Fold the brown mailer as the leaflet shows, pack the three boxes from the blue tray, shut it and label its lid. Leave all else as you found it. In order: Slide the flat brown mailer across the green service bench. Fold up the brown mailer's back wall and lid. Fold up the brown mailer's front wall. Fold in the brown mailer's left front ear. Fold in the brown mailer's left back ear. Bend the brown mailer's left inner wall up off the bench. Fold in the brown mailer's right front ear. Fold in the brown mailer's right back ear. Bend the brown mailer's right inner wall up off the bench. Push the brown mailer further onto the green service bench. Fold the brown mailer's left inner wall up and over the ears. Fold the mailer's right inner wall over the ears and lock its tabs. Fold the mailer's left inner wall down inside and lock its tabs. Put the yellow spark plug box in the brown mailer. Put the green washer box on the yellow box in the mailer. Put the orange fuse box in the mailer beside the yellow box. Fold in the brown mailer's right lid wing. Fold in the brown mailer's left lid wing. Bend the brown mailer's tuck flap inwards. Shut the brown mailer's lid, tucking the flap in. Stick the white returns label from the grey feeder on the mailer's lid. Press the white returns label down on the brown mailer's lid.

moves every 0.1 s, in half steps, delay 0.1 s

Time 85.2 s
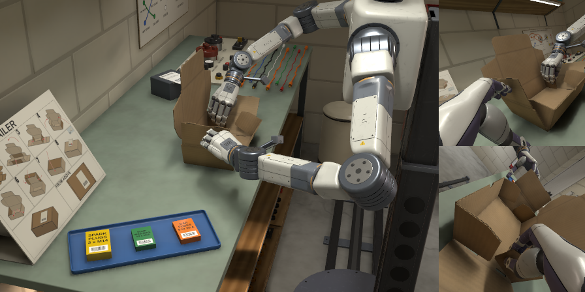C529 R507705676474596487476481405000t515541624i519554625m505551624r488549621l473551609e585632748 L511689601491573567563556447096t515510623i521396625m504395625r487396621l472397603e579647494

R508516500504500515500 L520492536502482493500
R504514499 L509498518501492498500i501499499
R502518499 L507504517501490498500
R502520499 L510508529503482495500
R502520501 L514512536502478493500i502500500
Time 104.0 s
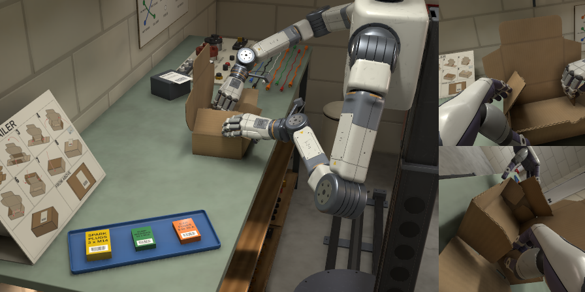C529 R510706693465593488485481403000t516541623i520555625m503550625r488548621l473549609e597637751 L523695636464571560587548496091t515506624i522396624m504401625r487400622l473404606e577679524

Li499507502
Li499508502
Li499508502
Lt500488500i499515501m500512500r500511500l499505502
L499502502499500502500
L497500503499498504500t500489500m500512500r500511500l500506502
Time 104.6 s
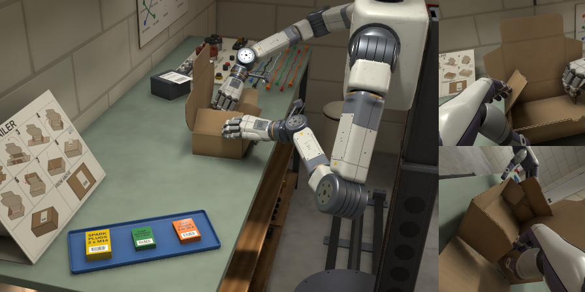C529 R510706693465593488485481403000t516541623i520555625m503550625r488548621l473549609e597637752 L522695636463571560587548496080t515499625i521402625m504406626r487406622l473407608e577679524

L499502504500500506500t500503500i500511500m501505500r500504500l500504501
Rt497525488r500498499 L497504505500500508500i500506500m501505500r500504500
L497506503500502508500i500506500m501504500l499499499
L495506503500502508500i500506501
L495506503499502511500i500502501m500501500e499498498
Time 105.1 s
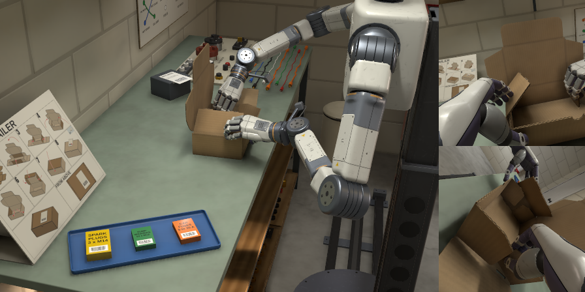C529 R510706693465593488485481403000t516541623i520555625m503550625r488547621l473549609e597637752 L521695636458568560584555497073t515500625i521410625m504413625r487415622l474417611e579680525

L495506503499500513500t500487501i500508501m500503500
L495506503499500513500t501475500i500514500m500506499r500502500l499498498
L494506502501500510500t500483500i500510500m500504499
L492506502500502508500t500496499i500509499m500503499r500504500l499502499
L493506504500502506500t499507499i501504499m500499500
